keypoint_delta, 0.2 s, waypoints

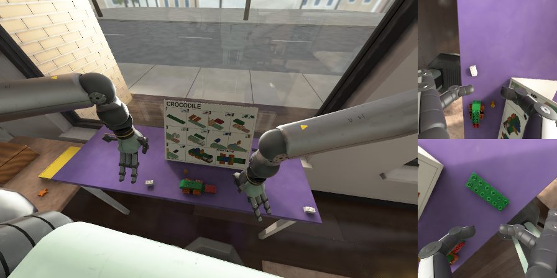R 141 557 220, -4 100 5, 56 7 -83, 38, tips 0 -28 129, 23 102 129, 0 27 130, -23 102 129. L -278 478 330, -1 100 0, 15 0 99, 43, tips 0 31 129, 23 -100 132, 0 -30 131, -23 -99 132. Base. Camera 610, 0 73 68, 100 0 0

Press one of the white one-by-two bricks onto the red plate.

R560501491490502485512500503t500500500i500499501m500500500r500499500 L501500500500499504499499495t500500500i500496497m500500500r500496496 B500500500
